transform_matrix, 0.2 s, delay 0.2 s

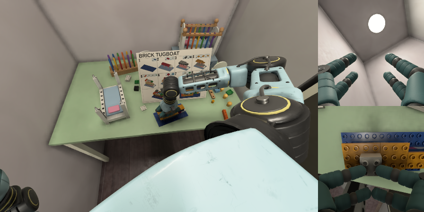R 352 -266 67, 0 0 -100, -21 -98 0, 12, tips 19 -14 108, 19 14 108, -19 8 105, -19 -8 105. L 294 214 490, 14 -27 95, -2 -96 -27, 46, tips 19 31 131, 19 -32 131, -19 -31 131, -19 31 131. Base. Head -34 57. Camera 108 -40 660, 44 -31 -84, -57 -82 0
right matrix: 0.979 -0.206 0.002 0.352 -0.206 -0.979 -0.002 -0.266 0.002 0.001 -1.000 0.067; gripper: 0.012; thumb: 0.019 -0.014 0.108; index: 0.019 0.014 0.108; middle: -0.019 0.008 0.105; ring: -0.019 -0.008 0.105
left matrix: -0.990 -0.025 0.137 0.294 -0.014 -0.962 -0.271 0.214 0.139 -0.271 0.953 0.490; gripper: 0.046; thumb: 0.019 0.031 0.131; index: 0.019 -0.032 0.131; middle: -0.019 -0.031 0.131; ring: -0.019 0.031 0.131
base: 0.000 0.000 0.000
head: -0.602 1.000

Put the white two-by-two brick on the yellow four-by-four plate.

right matrix: 0.979 -0.206 0.000 0.353 -0.206 -0.979 -0.001 -0.267 0.000 0.001 -1.000 0.062; gripper: 0.000; thumb: 0.019 -0.010 0.105; index: 0.019 0.007 0.104; middle: -0.019 0.007 0.105; ring: -0.019 -0.007 0.105
left matrix: -0.990 -0.025 0.137 0.294 -0.014 -0.962 -0.271 0.214 0.139 -0.270 0.953 0.490; thumb: 0.019 0.032 0.130; middle: -0.019 -0.032 0.131; ring: -0.019 0.031 0.132
